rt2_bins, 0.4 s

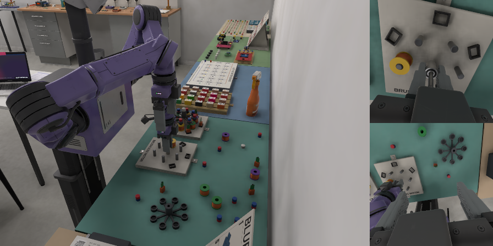R 390 -130 308, 0 0 -100, 0 -100 0, 94. L 322 49 53, 0 0 -100, 0 -100 0, 22. Base. Camera 638 -798 732, -23 82 -53, 96 27 -1

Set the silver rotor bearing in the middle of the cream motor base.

0 128 128 128 128 128 128 0 129 128 130 128 128 128 153 128 128 128
